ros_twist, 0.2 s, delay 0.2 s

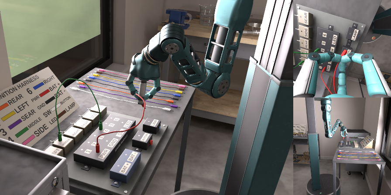R 350 54 953, 6 -7 -100, -76 64 -10, 1, tips 0 -10 137, 4 3 136, -9 5 137. Base. Camera 434 888 1397, -11 -88 -46, -99 9 6

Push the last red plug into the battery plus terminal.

twist: {linear: {x: 0.092, y: 0.251, z: 0.017}, angular: {x: 0.29, y: -0.50, z: -0.35}}
gripper: {position: 0.000}
thumb: {thumb_x: 0.000, thumb_y: -0.015, thumb_z: 0.015}
index: {index_x: 0.015, index_y: 0.010, index_z: 0.020}
middle: {middle_x: -0.020, middle_y: 0.010, middle_z: 0.021}
cmd_vel: {linear: {x: 0.000, y: 0.000}, angular: {z: 0.00}}
